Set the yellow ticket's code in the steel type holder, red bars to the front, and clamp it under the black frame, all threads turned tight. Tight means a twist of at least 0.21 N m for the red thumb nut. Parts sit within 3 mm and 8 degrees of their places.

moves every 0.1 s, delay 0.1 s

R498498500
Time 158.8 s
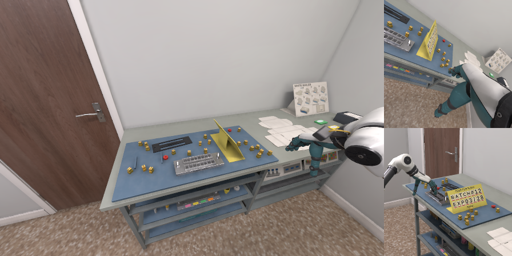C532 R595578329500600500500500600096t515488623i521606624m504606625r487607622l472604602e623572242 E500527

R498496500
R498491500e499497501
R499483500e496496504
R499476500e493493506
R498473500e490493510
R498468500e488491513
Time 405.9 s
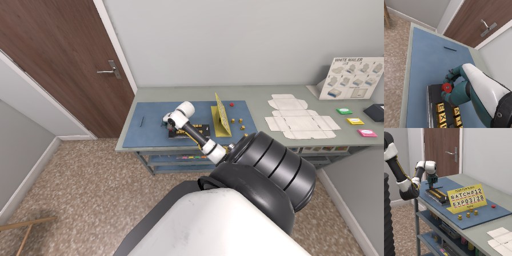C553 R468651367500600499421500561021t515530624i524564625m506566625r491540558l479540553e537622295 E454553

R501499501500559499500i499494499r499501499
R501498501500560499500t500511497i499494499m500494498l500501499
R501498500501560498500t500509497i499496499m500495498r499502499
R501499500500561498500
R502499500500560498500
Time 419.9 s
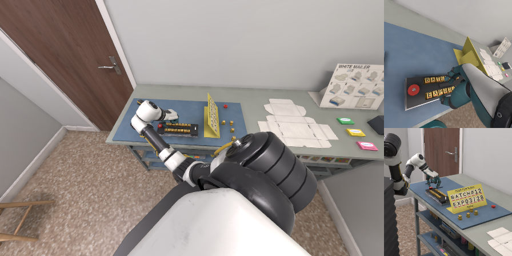C553 R468640368500600500567500574040t515520625i524575625m506574625r490540566l478539560e496618289 E454553

B480482512
B486488508
B493494504
B495496502
R497499500 B491494505
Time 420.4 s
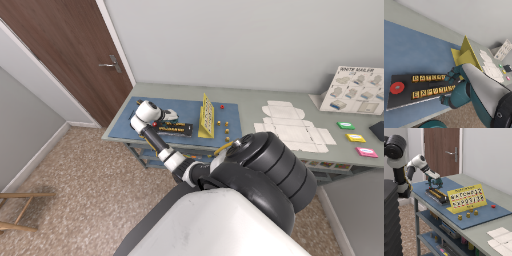C553 R467640368499600500567500574040t515520625i524575625m506574625r490540566l478539560e494618288 E454553

B482488510
B474482514
B467477516
B463474519
B460473520
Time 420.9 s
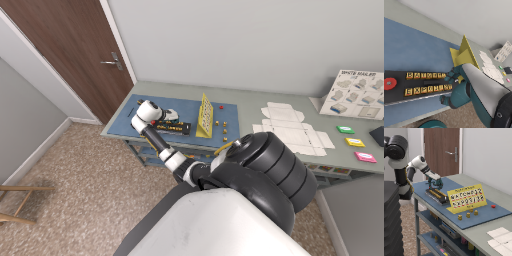C553 R469640368500600500567500574040t515520625i524575625m506574625r490540566l478539560e498618288 E454553

B460473521
B462474520
B465475519
B470479516
B476483513
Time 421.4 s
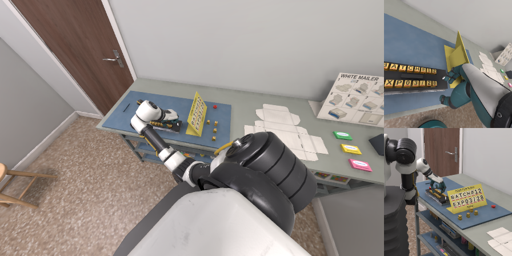C553 R468640368500600500567500574040t515520625i524575625m506574625r490540566l478539560e495618289 E454553

B484489508
B492495504
hold
hold
hold
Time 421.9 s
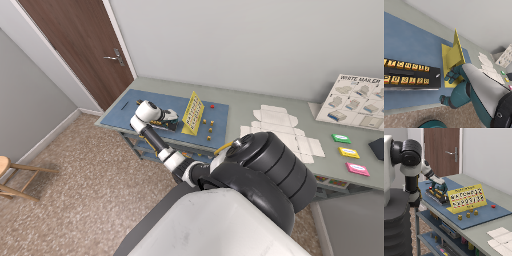C553 R467640368499600500567500574040t515520625i524575625m506574625r490540566l478539560e494618288 E454553

hold
hold
hold
hold
hold
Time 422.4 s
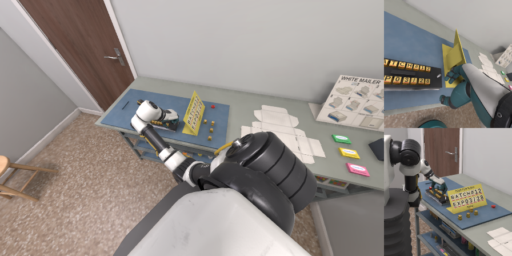C553 R468640368500600500567500574040t515520625i524575625m506574625r490540566l478539560e496618288 E454553

hold
hold
R504494502
R509488506
R517478513
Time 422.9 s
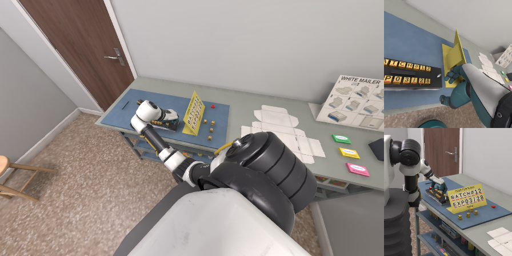C553 R468640368500600500567500574040t515520625i524575625m506574625r490540566l478539560e496618289 E454553

R525470519500499500500
R535464527500497500500
R541465532500495500500
R545473536500494500500
R546481537500492500500
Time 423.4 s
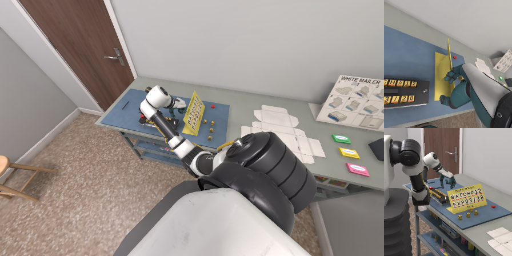C553 R481627379499600500565501576040t515520625i524575625m506574625r490540566l478539560e506616302 E454553

R546490536500490500500
R545495535501488500500
R546500536501486500500
R546504536501485500500
R546511536500483500500
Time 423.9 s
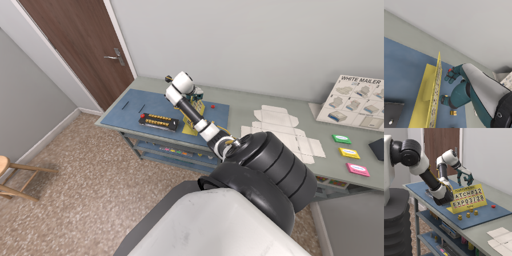C553 R503623397499600500551500586040t515520625i524575625m506574625r490540566l478539560e534610317 E454553

R546520536500481500500
R546531537501479500500
R545540536501477500500
R542545534501477500500
R539546532501477501500
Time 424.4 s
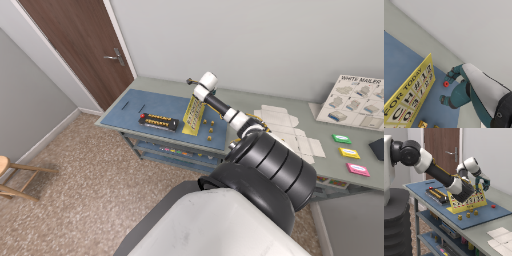C553 R522633413500600499525501597040t515520625i524575625m506574625r490540566l478539560e561596322 E454553

R531542525501481501500
R524535519502485500500
R513525509501491500500
R505515503
R500507500
